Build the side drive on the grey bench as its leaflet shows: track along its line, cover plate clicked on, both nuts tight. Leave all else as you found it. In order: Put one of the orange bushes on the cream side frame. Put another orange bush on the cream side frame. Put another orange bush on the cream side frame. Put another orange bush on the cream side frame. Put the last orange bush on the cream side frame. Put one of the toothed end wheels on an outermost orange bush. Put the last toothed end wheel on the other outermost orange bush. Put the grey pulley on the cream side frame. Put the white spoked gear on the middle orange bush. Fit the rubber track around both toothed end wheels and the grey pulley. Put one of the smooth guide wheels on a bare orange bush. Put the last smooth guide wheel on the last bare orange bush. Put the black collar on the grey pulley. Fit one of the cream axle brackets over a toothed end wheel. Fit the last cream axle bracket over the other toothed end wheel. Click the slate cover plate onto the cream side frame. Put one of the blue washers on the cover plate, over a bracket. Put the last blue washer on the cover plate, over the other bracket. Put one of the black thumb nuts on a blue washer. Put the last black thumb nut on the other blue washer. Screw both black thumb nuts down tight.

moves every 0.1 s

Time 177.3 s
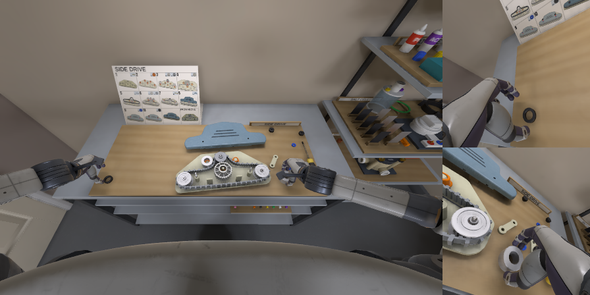C555 R571659325500600500509500600052t515513624i524580625m506581625r490540566l478539560e634582256 L377651325500600500541500409062t515491624i523414626m506414626r490460566l478461560e359555241 E500554

Rt500504500i500495500m500495500
Rt500504500i500495500m500495500
Rt500499500i500500501m500495500
Ri500501500m500495500
Rt500508499i499496499m500497499
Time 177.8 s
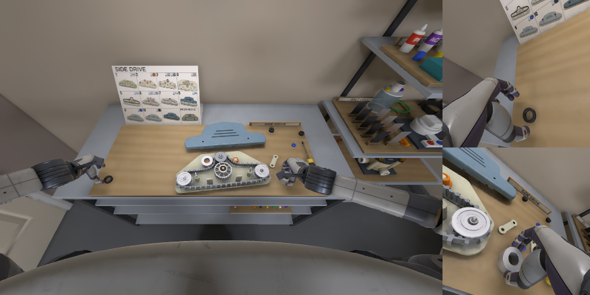C555 R571659325500600500509500600048t515513624i524577625m506575626r490540566l478539560e634582256 L377651325500600500541500409062t515491624i523414626m506414626r490460566l478461560e359555241 E500554

Rt502526495i499488498m500491497r500500498l501500498
Rt503540488i498481496m500484494r500500497
Rt504542486i498479495m500480493l501500497
Rt504542486i497477495m500478493r500500497l501500497
Ri497477494r500500497
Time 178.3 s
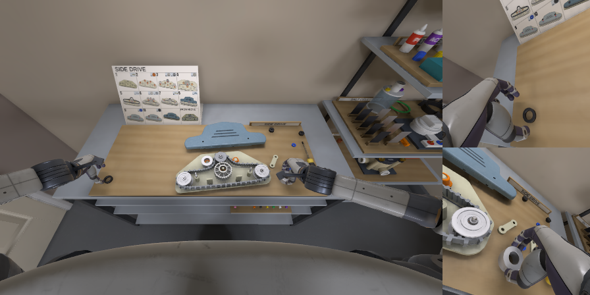C555 R571659325500600500509500600043t515517624i524575625m506575625r490540562l479539556e634582256 L377651325500600500541500409062t515491624i523414626m506414626r490460566l478461560e359555241 E500554

Rr500500497l500500498
Rr500500497l500500498
R500498500
R500489500t504543485r500501497l500501498
R499478501
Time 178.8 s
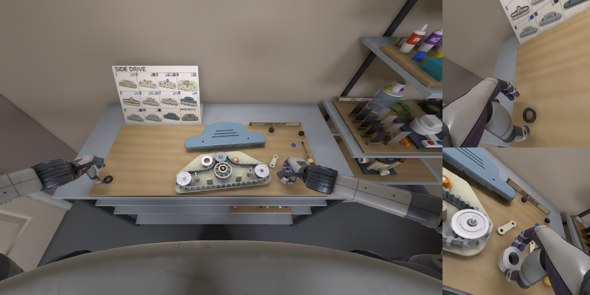C555 R571656325500600500509500600043t515517624i524575625m506575625r490541558l479540553e634582256 L377651325500600500541500409062t515491624i523414626m506414626r490460566l478461560e359555241 E500554

R493464503500501500500e502488507
R484456507499502499500r500501498l500501499e499493515
R469461514500504500500e487510529
R456475520500505500500
R447488524500506500500t505543485r499502499l500501499
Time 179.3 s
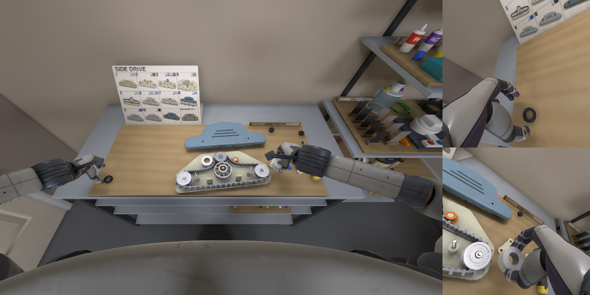C555 R557640331500600500515500599043t515517624i524575625m506575625r490542556l478541552e630583266 L377651325500600500541500409062t515491624i523414626m506414626r490460566l478461560e359555241 E500554

R445496525499507500500
R445500525500508500500
R444500525500507500500e444526545
R446500524500507499500e444519541
R451500522500506499500e448513534
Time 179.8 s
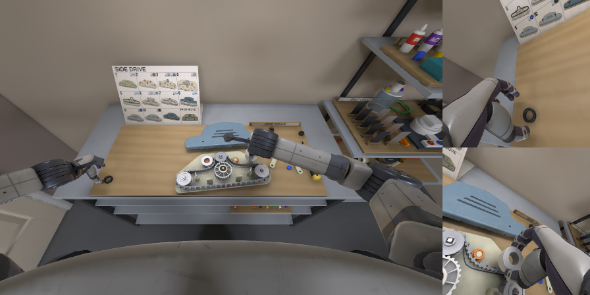C555 R530640344500600499527500596043t515517624i524575625m506575625r490543556l478542551e604599289 L377651325500600500541500409062t515491624i523414626m506414626r490460566l478461560e359555241 E500554

R462500517501505500500
R474500512501503500500
R488500505
R496500501
hold
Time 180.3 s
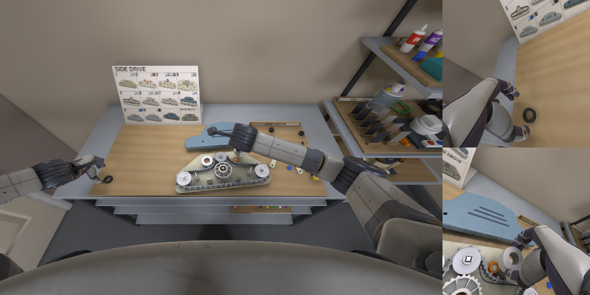C555 R521640348501600500531500595043t515517624i524575625m506575625r490543556l478542551e591602296 L377651325500600500541500409062t515491624i523414626m506414626r490460566l478461560e359555241 E500554

hold
hold
R499502499503501499500
R498505498506501497500
R496509497509500495500
R495511496512500494500
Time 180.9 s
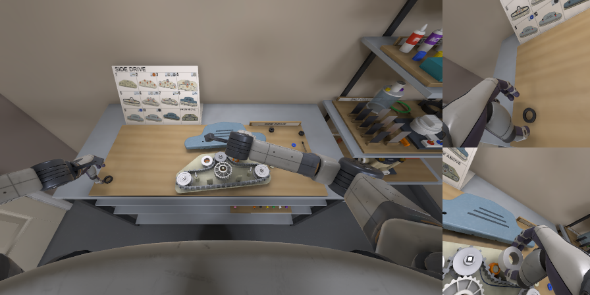C555 R520642348505599509531490595043t515517624i524575625m506575625r490543556l478542551e590603296 L377651325500600500541500409062t515491624i523414626m506414626r490460566l478461560e359555241 E500554

R494511496513500494500
R495511496511500495500
R496512497507500496500
R498511498
R499507499
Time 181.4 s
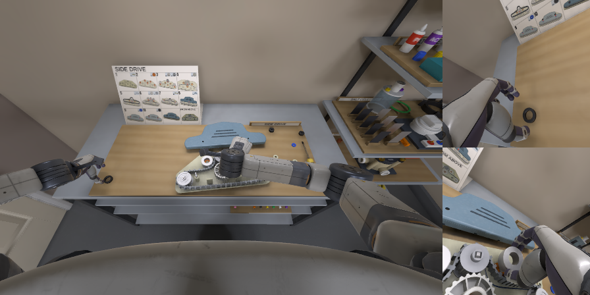C555 R518647347512597522530475592043t515517624i524575625m506575625r490543556l478542551e587607294 L377651325500600500541500409062t515491624i523414626m506414626r490460566l478461560e359555241 E500554

hold
R499501498
R498501496e499499501
R497501494e498500501
R496501494e497501500
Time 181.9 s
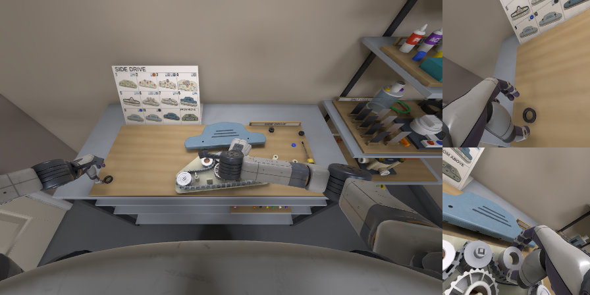C555 R517648345512597522530475592043t515517624i524575625m506575625r490543556l478542551e586607294 L377651325500600500541500409062t515491624i523414626m506414626r490460566l478461560e359555241 E500554

R496501494e497502499
R496502494e497502499
R496502493500500500500e497503499
R496503492e497503499
R496503494
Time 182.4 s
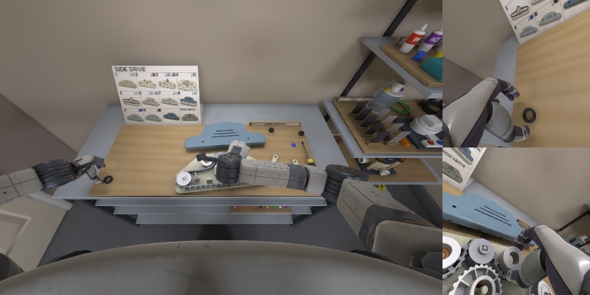C555 R516648343512596524530474592043t515518624i524576625m506576626r490543556l478542551e585608294 L377651325500600500541500409062t515491624i523414626m506414626r490460566l478461560e359555241 E500554

hold
R498503497t506541485m499477492
hold
hold
hold
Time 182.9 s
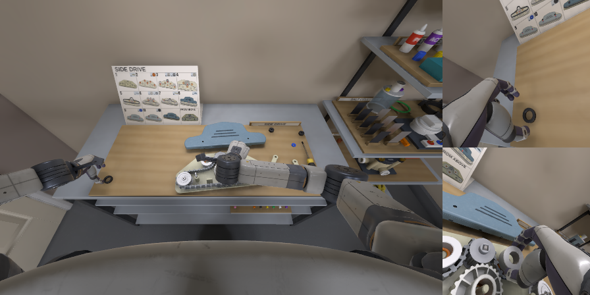C555 R516648343512596523530474592043t516518624i524576625m505576626r490543556l478542551e584608294 L377651325500600500541500409062t515491624i523414626m506414626r490460566l478461560e359555241 E500554

R499504498496499502500
R500505500493499504500
R501507501489498506500
R501509502486495507500
R500510501488489506500t504540486i498476494
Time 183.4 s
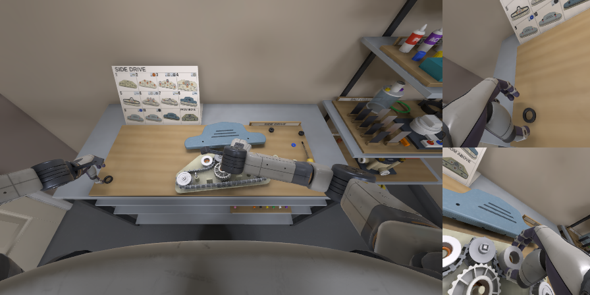C555 R516649344504599510527489596043t516519624i524577625m505576626r490543556l478542551e587607293 L377651325500600500541500409062t515491624i523414626m506414626r490460566l478461560e359555241 E500554

R500511500491484503500
R499512498494481502500
R499512497495480501500e519490497
R500513497497479500500e519489497
R499514498497478500500e518489497
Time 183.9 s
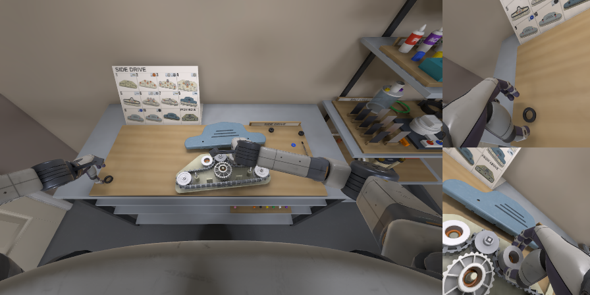C554 R516650345500600504497496600042t519518624i524577625m505575625r490543556l478542551e596602293 L377651325500600500541500409062t515491624i523414626m506414626r490460566l478461560e359555241 E500554

R499514498497478500500
R499514498497479500500
R499514497497479500500t498541485i498476494m501480493
R499514498498481501500
R500514498498485501500
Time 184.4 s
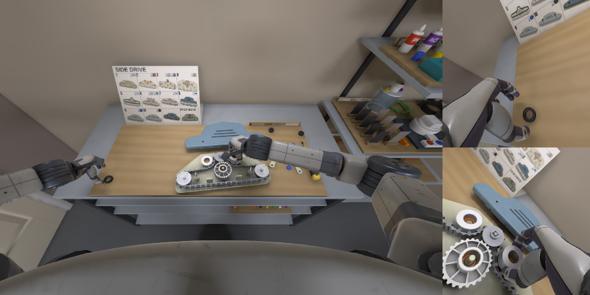C554 R517651346498600501465498594042t522518624i523577625m504574624r490543556l478542551e603595293 L377651325500600500541500409062t515491624i523414626m506414626r490460566l478461560e359555242 E500554

R500514497499489500500
R499514497
R499514497499497500500
hold
hold
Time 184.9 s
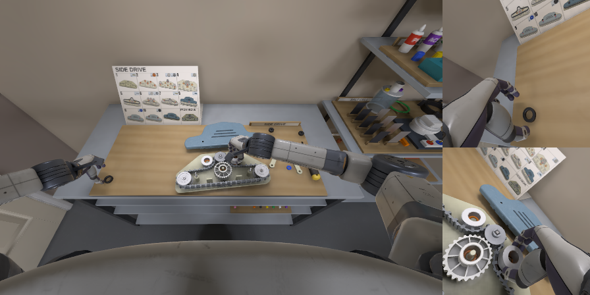C554 R517651346498600501459499591042t521518624i523577625m504574624r490543556l478542551e605594293 L377651325500600500541500409062t515491624i523414626m506414626r490460566l478461560e359555241 E500554

R499512497499501500500
R499510496499503501500
R500508496500505502500
R500507495500507502500
R500506495500508501500
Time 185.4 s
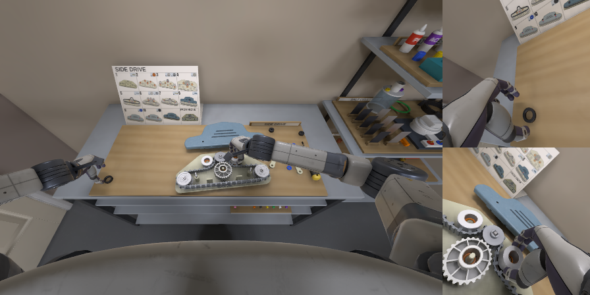C555 R517650345496600501468498595042t518518624i524577625m505575625r490543556l478542551e605595291 L377651325500600500541500409062t515491624i523414626m506414626r490460566l478461560e359555241 E500554

R499506495500509501500
R499505496500508500500e496505500
R498505496499506500500t504540485m501478492
hold
R499505496
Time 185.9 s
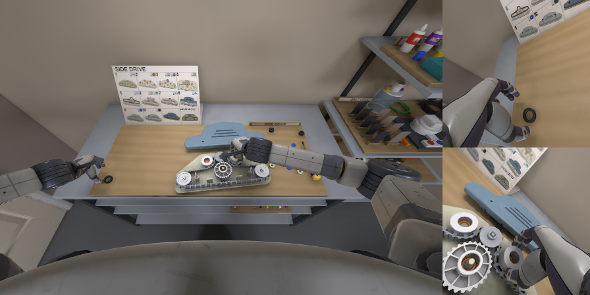C555 R517650344495600502477497597043t515519624i524577625m506577625r490543556l478542551e604597291 L377651325500600500541500409062t515491624i523414626m506414626r490460566l478461560e359555241 E500554

Rt507540486m499477492
hold
hold
hold
hold
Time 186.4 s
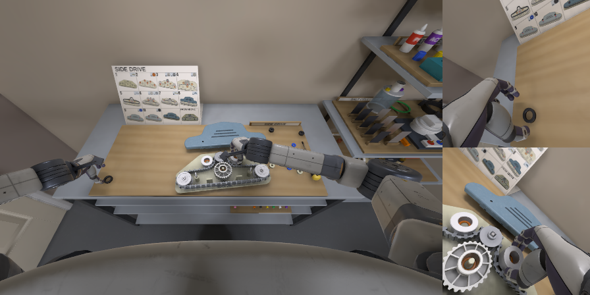C555 R517650344495600502477497597043t516519624i524577625m504576625r490543556l478542551e604597291 L377651325500600500541500409062t515491624i523414626m506414626r490460566l478461560e359555241 E500554

Rt507540485
hold
hold
hold
hold
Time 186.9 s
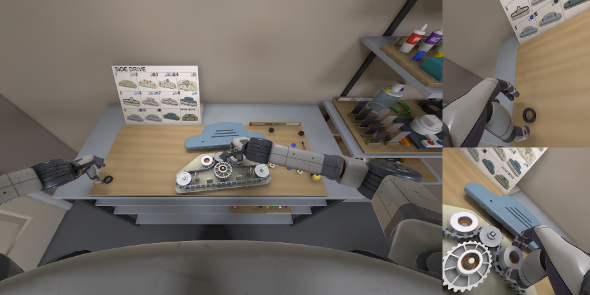C555 R517650344496600502477497597042t517519624i524577625m504576625r490543556l478542551e604597291 L377651325500600500541500409062t515491624i523414626m506414626r490460566l478461560e359555241 E500554

hold
hold
Rt507540485i497476494
hold
hold
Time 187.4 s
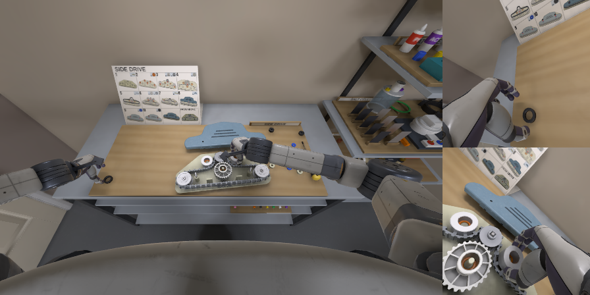C555 R517650344496600502477497597042t518519624i523577625m504576625r490543556l478542551e604597291 L377651325500600500541500409062t515491624i523414626m506414626r490460566l478461560e359555241 E500554

hold
hold
R497505496500503499500
R497505496500507498500
R496506496500511497500
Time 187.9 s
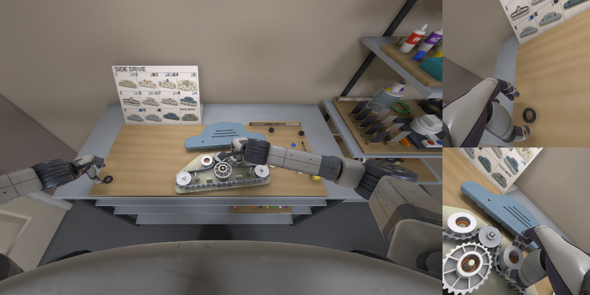C555 R517650344497600503483497599042t519519624i523577625m504575625r490543556l478542551e603598291 L377651325500600500541500409062t515491624i523414626m506414626r490460566l478461560e359555241 E500554

R496507496499514497500
R497508496499518498500
R498507496499519499500
R498505496499519500500
R498505497499519500500
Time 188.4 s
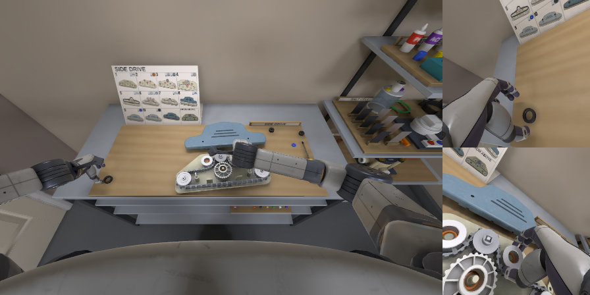C555 R517653344500600503513497599042t521519624i523577625m504575625r490543556l478542551e594604292 L377651325500600500541500409062t515491624i523414626m506414626r490460566l478461560e359555240 E500554

R497504497499519500500e481509503
R497504498499517500500
R498504498500513500500
R498504498500509500500
R498504498499505500500
